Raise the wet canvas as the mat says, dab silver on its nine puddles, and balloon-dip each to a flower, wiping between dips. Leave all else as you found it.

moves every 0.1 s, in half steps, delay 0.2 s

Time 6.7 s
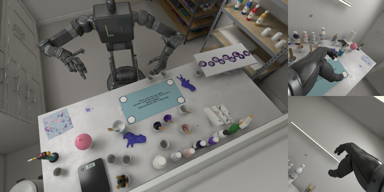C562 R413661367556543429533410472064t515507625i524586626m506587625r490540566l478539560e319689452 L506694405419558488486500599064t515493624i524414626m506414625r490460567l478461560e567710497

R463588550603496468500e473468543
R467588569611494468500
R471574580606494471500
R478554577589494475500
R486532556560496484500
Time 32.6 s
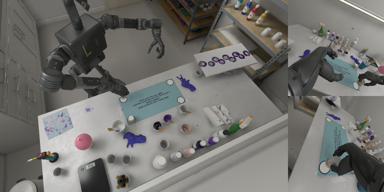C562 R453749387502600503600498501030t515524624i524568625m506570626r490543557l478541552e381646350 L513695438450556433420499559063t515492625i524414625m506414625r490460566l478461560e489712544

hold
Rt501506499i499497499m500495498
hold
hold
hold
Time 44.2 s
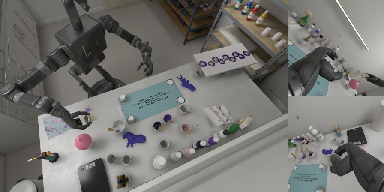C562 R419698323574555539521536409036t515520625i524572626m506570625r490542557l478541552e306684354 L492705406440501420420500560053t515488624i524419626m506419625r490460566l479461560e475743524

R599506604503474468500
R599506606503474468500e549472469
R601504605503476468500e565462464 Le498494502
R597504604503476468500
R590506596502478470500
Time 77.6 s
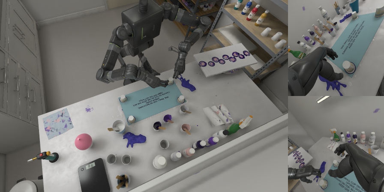C562 R525695385565557550561500421063t515508624i524586625m506586625r490540566l478539560e423716407 L561741431488599497512504599061t515491625i524415626m506415626r490460566l479460559e618694517

L600408541490460549500e513476623
L598410541490460547500e503482613
L597414543490460547500e496482607
L599412543490460547500
L597414544490460547500
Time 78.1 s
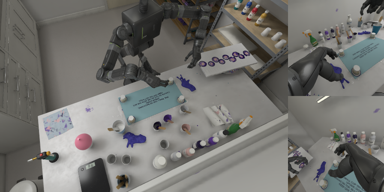C562 R526695386565557550561500421063t515508624i524586625m506586625r490540566l478539560e423717407 L583719440455587479476511597063t515492625i524414626m506414625r490460566l478461560e623689546

L594416542488462547500
L588420541489464545500
L569436531493472535500
L549454522495480524500
L522476511498490512500
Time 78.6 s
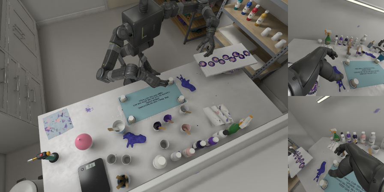C562 R526695386565557550561500421063t515508624i524586625m506586625r490540566l478539560e423717407 L606697449436561454443503582063t515492625i524414626m506414625r490460566l478461560e619685569

hold
R498498500
L498498500500500500500
hold
B500502499
B501508497
B502517494
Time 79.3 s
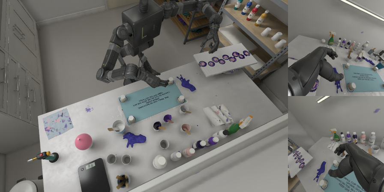C562 R526695386565557550561500421063t515508624i524586625m506586625r490540566l478539560e423716407 L610694450435557450439500579063t515492625i524414626m506414625r490460566l478461560e618684570

B503527491
B504536488
B505544485
B506550482
B506556480
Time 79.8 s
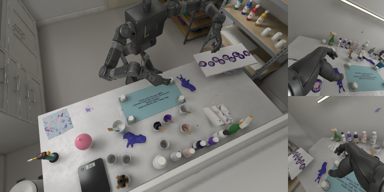C562 R531695390566557549559500419063t515508624i524586625m506586625r490540566l478539560e429716414 L616694452434558452441500581063t515492625i524414626m506414625r490460566l478461560e628684573

B507561478
B508566477
B509568476
B508569476
B508569475
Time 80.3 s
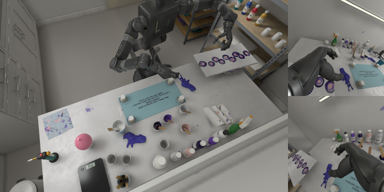C562 R547695402569557544553500415063t515508624i524586625m506586625r490540566l478539560e447716434 L637694458431558457447500585063t515492625i524414626m506414625r490460566l478461560e658684577

B508569476
B508566477
B508561479
B507555480
B506550482
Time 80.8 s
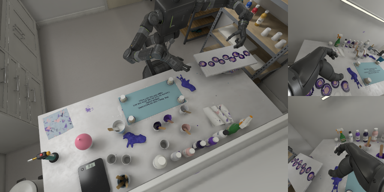C562 R571695417573558537545500411063t515508624i524586625m506586625r490540566l478539560e476716459 L665694464427557463455500589063t515492625i524414626m506414625r490460566l478461560e699684580

B504542485
B504535488
B503526491
B502517494
L496498499 B500508497
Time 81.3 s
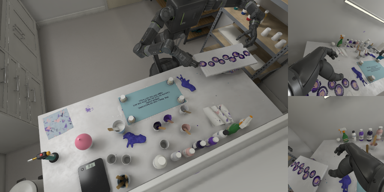C562 R585695424575558533540500408063t515508624i524586625m506586625r490540566l478539560e491716470 L682694466425557467460500592063t515492625i524414626m506414625r490460566l478461560e720684580

hold
hold
hold
hold
hold
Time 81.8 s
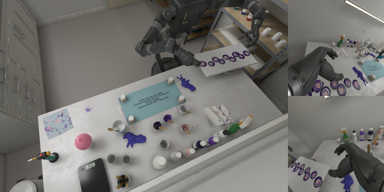C562 R586695425575557532539500408063t515508624i524586625m506586625r490540566l478539560e492716471 L683694466425557468461500592063t515492625i524414626m506414625r490460566l478461560e722684580

hold
hold
hold
R503506507t500496500i500504500m500505500 L513506509t500506500i500494500m500494500
R507514514500502500500t500490500i500510500m500510500 L533518517t500512500i500488500m500488500
R515530526500506500500t500485500i500511501m500514500 L563536529t500515500i500488500m500486500
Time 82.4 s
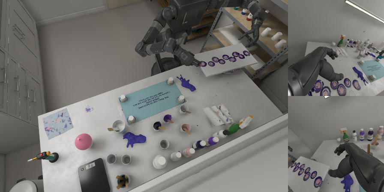C562 R586695425575557532539500408063t515508624i524586625m506586625r490540566l478539560e492716471 L684694466425557468461500592063t515492625i524414626m506414625r490460566l478461560e722684580

R521542535500508500500m500511500 L586550540i500490499
R528556543500510500500i500506500 L601558547
R533564550498510500500 L606562550
R534568552498510500500 L606562548
R536570552500510500500 L606564548
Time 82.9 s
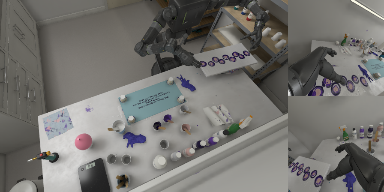C562 R590703430577557529535500406093t515492624i524599626m507601626r490540566l478539560e490720476 L699704473425557468461500592093t515508624i524399625m506399626r490460566l478461560e721685589

R534568552500512500500 L604562548
R536570552500512500500 L606562550
R534570552500512500500 L606562550498500498500
R535568550500510500500 L606562548
R529560547500510500500 L603562546e505522466
